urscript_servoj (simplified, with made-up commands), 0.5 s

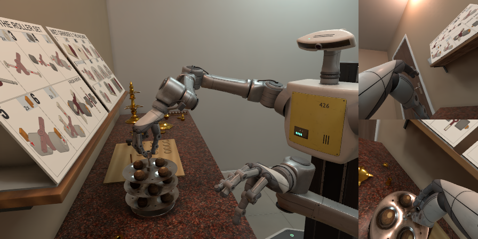R joints 93 62 -84 105 66 -68 72, 736 -206 214, 1 -1 -100, 100 -4 1, 15, tips 16 33 134, 25 64 135, 6 63 135, -11 47 60. L joints 41 47 -48 115 -33 -71 94, 722 214 237, 89 2 -46, -44 -23 -87, 104, tips 9 10 133, 25 -111 135, 7 -113 136, -11 -44 71. Torso joints 579. Base. Camera 1027 575 558, -46 -85 -27, -87 49 -5
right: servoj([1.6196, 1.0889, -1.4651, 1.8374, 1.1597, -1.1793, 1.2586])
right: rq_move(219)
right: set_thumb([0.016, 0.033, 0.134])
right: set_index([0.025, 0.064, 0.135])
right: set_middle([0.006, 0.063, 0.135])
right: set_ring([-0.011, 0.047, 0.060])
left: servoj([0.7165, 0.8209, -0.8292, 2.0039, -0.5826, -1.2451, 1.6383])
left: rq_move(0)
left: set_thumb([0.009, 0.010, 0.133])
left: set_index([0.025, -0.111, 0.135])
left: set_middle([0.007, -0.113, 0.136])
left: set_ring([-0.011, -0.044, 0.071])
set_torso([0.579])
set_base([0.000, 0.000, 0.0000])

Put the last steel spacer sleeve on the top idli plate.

right: servoj([1.5649, 1.0792, -1.4734, 1.8462, 1.1087, -1.1506, 1.2891])
right: rq_move(255)
right: set_thumb([0.014, 0.042, 0.132])
right: set_index([0.024, 0.060, 0.134])
right: set_middle([0.006, 0.058, 0.133])
left: set_index([0.026, -0.113, 0.135])
left: set_middle([0.006, -0.113, 0.136])
set_base([0.000, 0.000, 0.0002])
